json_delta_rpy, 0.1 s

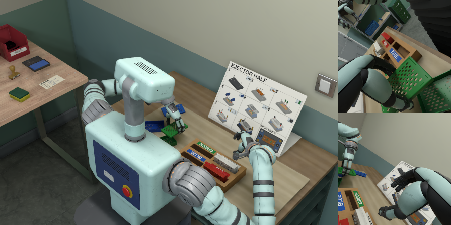R 406 -120 216, 8 59 -80, 72 52 45, 46, tips 13 10 104, 18 69 105, 3 68 105. L 406 215 108, 1 0 -100, 4 100 0, 62, tips 13 -2 105, 17 -76 106, 3 -76 105. Base. Camera -638 -813 1353, 55 56 -62, 70 -71 -2

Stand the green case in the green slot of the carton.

{"right": {"position": {"x": -1.5, "y": -1.1, "z": 8.2}, "rotation": {"roll": 0.7, "pitch": -2.2, "yaw": 2.8}}, "left": {"position": {"x": -9.0, "y": 7.3, "z": -2.6}, "rotation": {"roll": 0.1, "pitch": 0.1, "yaw": -3.7}, "grip": 0.58}}
